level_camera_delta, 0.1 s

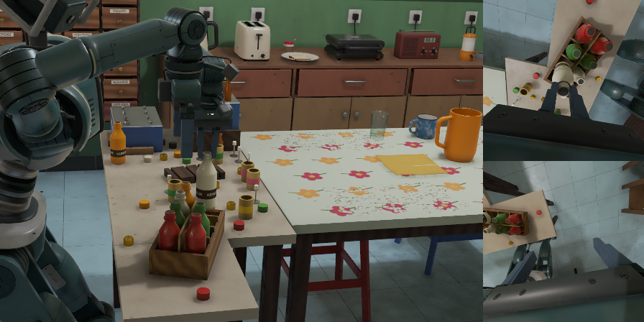R -88 410 1193, 0 100 0, 20 0 -98, 110. L -56 576 1591, -1 100 0, -97 -1 -22, 23. Base. Camera 838, 2 35 94, 100 -5 0

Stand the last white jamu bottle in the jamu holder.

R500500500 L500501498501500500477 B500500500
